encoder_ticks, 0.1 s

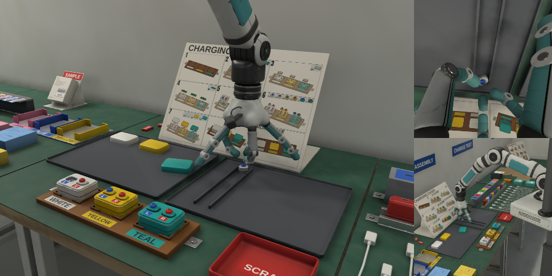R joints -15 65 72 0 42 -49, 678 162 33, 0 -1 -100, 44 90 -1, 26, tips 0 -21 133, 113 -36 129, 12 17 133, -12 17 133, -113 -37 129. Torso joints 781. Base. Camera 136 -395 370, 57 74 -35, 79 -61 2
1880,2793,2871,2044,2529,1490,26,0,-21,133,113,-36,129,12,17,133,-12,17,133,-113,-37,129,781,0,0,2048

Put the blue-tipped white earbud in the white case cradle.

1881,2796,2870,2043,2526,1491,27,0,-22,133,113,-36,129,12,17,133,-12,17,133,-112,-36,130,781,0,0,2048
